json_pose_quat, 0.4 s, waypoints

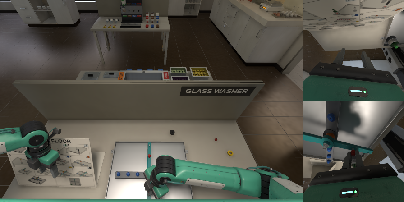R 248 13 138, -17 30 -94, -86 -50 0, 14. L 299 428 239, -33 10 -94, -31 -95 0, 53. Base. Head 0 48. Camera 133 2 867, 67 0 -75, 0 -100 0
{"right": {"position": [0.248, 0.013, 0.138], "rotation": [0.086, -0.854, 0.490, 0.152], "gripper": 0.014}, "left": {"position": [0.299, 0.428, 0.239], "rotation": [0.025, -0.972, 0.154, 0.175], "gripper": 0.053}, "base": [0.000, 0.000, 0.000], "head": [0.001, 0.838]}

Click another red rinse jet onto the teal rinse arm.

{"right": {"position": [0.248, 0.013, 0.123], "rotation": [0.095, -0.857, 0.489, 0.135], "gripper": 0.000}}
